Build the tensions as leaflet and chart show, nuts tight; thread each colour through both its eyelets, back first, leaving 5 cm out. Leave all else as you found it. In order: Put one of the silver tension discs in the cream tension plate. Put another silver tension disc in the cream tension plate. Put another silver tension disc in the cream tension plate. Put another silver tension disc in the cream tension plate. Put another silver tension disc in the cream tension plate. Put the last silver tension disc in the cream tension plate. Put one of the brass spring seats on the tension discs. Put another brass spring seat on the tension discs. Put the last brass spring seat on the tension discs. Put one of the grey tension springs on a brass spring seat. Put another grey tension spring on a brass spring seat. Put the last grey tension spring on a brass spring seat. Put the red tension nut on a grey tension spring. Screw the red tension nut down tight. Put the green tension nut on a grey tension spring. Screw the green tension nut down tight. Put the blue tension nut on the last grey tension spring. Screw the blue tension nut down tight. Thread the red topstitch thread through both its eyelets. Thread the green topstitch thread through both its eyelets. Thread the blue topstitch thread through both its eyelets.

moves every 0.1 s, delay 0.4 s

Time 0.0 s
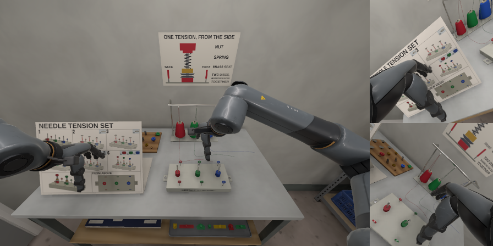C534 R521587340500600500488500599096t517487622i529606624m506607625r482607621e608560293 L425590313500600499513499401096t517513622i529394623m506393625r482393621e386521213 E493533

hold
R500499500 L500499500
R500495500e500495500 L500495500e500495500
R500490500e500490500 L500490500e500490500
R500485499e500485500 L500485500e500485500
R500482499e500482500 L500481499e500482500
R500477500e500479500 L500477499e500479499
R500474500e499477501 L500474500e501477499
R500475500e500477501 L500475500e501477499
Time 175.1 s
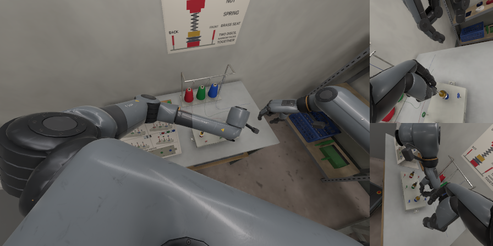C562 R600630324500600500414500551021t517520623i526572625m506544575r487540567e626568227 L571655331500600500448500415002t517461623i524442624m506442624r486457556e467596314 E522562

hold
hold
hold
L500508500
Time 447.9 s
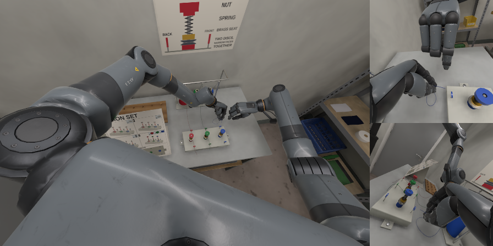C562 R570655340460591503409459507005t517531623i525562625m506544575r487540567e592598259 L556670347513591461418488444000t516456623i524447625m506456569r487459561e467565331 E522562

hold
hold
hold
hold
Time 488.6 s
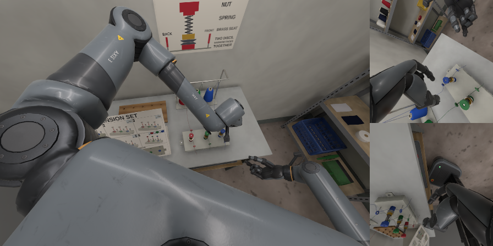C562 R583660280415513551495594467023t516519623i526574625m506544575r487540566e607589184 L550639321471591531404475484024t517481623i526426625m506456575r487460567e467545334 E522562

hold
hold
hold
hold
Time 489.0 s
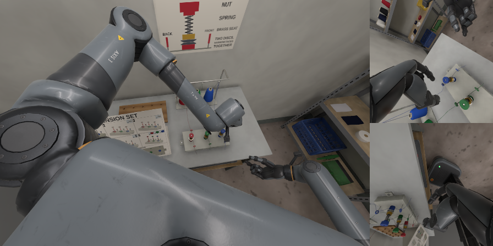C562 R584660280415513551495594467023t516519623i526574625m506544575r487540566e607589184 L550639321471591531405475484024t517481623i526426625m506456575r487460567e467545334 E522562

hold
hold
hold
hold
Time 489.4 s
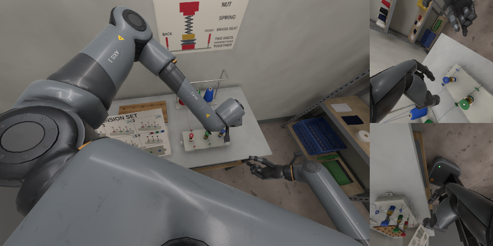C562 R584660280415513551495594467023t516519623i526574625m506544575r487540566e607589184 L550639321471591531405475484024t517481623i526426625m506456575r487460567e467545334 E522562

hold
hold
hold
hold
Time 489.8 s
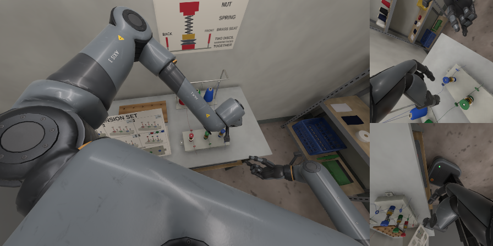C562 R584660280415513551495594467023t516519623i526574625m506544575r487540566e607589184 L550639321471591531405475484024t517481623i526426625m506456575r487460567e467545334 E522562

done
